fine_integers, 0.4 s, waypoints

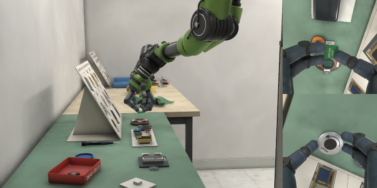R 528 -215 63, -1 0 -100, -86 51 1, 39, tips 0 -29 145, 12 27 146, -12 27 146. L 454 -23 67, 1 -1 -100, 92 39 0, 12, tips 0 15 129, 12 -14 131, -12 -14 130. Base. Camera -42 1332 356, 34 -93 -15, -94 -34 -2
52849,-21502,6327,15519,-27185,-51,3855,0,-2854,14507,1151,2701,14622,-1152,2720,14638,45400,-2278,6698,17249,26090,-95,1219,0,1487,12886,1151,-1435,13052,-1152,-1448,13041,0,0,0

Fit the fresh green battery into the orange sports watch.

53155,-22368,5902,15519,-27202,-249,2354,0,-2127,14392,1152,2178,14512,-1152,2089,14542,45717,-3174,6517,17328,26202,47,0,0,1078,12617,1152,-1034,12867,-1152,-1063,12859,2442,-6208,28
